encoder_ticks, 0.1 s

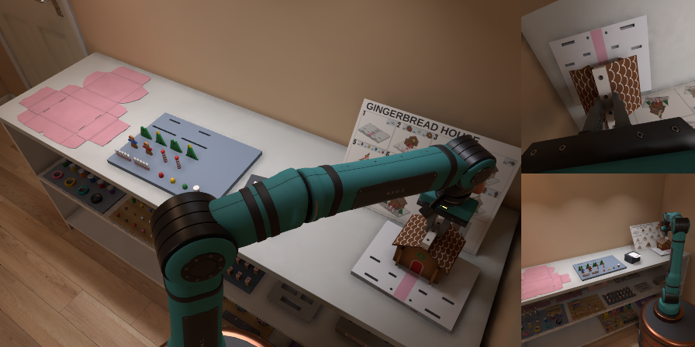R joints 54 2 98 0 80 -29, 426 -497 156, 0 0 -100, 41 91 0, 17. Camera -227 -277 959, 66 21 -72, 25 -97 -5
2661,2071,3163,2052,2956,1712,17

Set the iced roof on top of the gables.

2661,2071,3170,2052,2948,1713,0
